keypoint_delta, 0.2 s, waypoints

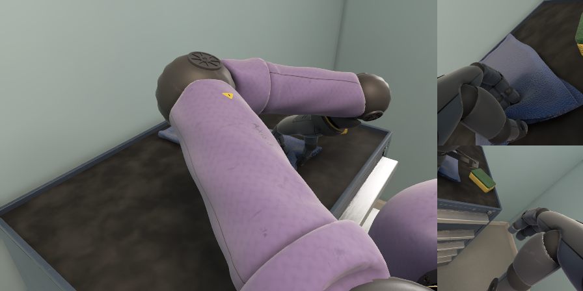R 441 246 426, 0 100 0, -11 0 99, 83, tips 17 -11 104, 26 92 107, 7 92 107. L 134 388 580, -11 99 8, 81 14 -57, 26, tips 17 -17 106, 26 -59 106, 7 -59 106. Camera 407, -1 53 85, 100 2 0

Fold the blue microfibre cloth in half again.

R500500500500500500500500500 L497501502491499506507502495t500494500i500505500m500505500
